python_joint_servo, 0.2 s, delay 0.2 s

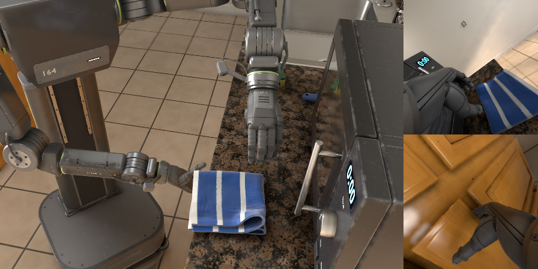R joints 12 -2 -52 80 26 -11 161, 465 210 778, 52 75 42, 24 34 -91, 81, tips 13 -10 103, 18 93 103, 3 93 105, -11 92 102, -23 88 86. L joints 111 48 -109 89 100 -39 5, 636 181 1035, 17 -12 -98, -80 56 -21, 40, tips 12 -13 104, 18 -66 105, 3 -66 105, -11 -66 102, -23 -68 92. Torso joints 666. Camera 1014 -197 1545, -61 42 -67, 55 83 2
right.servo_j([0.205, -0.039, -0.907, 1.395, 0.445, -0.199, 2.819])
right.gripper.move(0.081)
right.move_thumb(0.013, -0.010, 0.103)
right.move_index(0.018, 0.093, 0.103)
right.move_middle(0.003, 0.093, 0.105)
right.move_ring(-0.011, 0.092, 0.102)
right.move_little(-0.023, 0.088, 0.086)
left.servo_j([1.945, 0.844, -1.903, 1.562, 1.744, -0.673, 0.092])
left.gripper.move(0.040)
left.move_thumb(0.012, -0.013, 0.104)
left.move_index(0.018, -0.066, 0.105)
left.move_middle(0.003, -0.066, 0.105)
left.move_ring(-0.011, -0.066, 0.102)
left.move_little(-0.023, -0.068, 0.092)
torso.move(0.666)

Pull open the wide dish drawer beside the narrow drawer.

right.servo_j([0.176, -0.007, -0.906, 1.460, 0.447, -0.199, 2.818])
right.gripper.move(0.076)
right.move_thumb(0.013, -0.010, 0.104)
right.move_index(0.018, 0.068, 0.108)
right.move_middle(0.004, 0.064, 0.105)
right.move_ring(-0.010, 0.073, 0.105)
left.servo_j([1.948, 0.848, -1.906, 1.573, 1.734, -0.670, 0.103])
torso.move(0.667)
